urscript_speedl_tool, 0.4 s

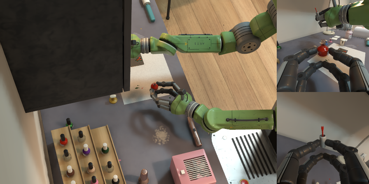R -103 1383 1093, -99 10 -1, -6 -50 86, 7, tips 18 -11 146, 18 12 146, -18 5 145, -18 -5 145. L 107 1463 955, -78 17 60, 61 0 79, 22, tips 18 19 146, 18 -20 146, -18 -5 145, -18 5 145. Camera 2319, 2 84 54, 100 -3 0

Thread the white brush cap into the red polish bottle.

speedl(in_tool([0.179, 0.011, -0.091, -0.37, 0.99, -1.51]), a=5) # right
rq_move(255) # right
set_thumb([0.000, 0.000, 0.000]) # right
set_index([0.000, 0.000, 0.000]) # right
set_middle([0.000, 0.000, 0.000]) # right
set_ring([0.000, 0.000, 0.000]) # right
speedl(in_tool([0.000, 0.000, 0.000, 0.00, 0.00, 0.00]), a=5) # left
rq_move(240) # left
set_thumb([0.000, 0.000, 0.000]) # left
set_index([0.000, 0.000, 0.000]) # left
set_middle([0.000, 0.000, 0.000]) # left
set_ring([0.000, 0.000, 0.000]) # left
